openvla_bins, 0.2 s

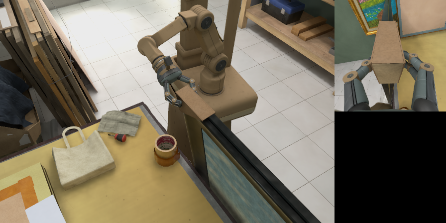R 56 -39 884, 53 79 -32, -85 47 -24, 44, tips 0 -34 122, 10 25 123, -10 24 123. Camera 1066, -2 -68 -73

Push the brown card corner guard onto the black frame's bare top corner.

128 128 128 128 128 128 120 128 125 128 128 132 128 128 132 128
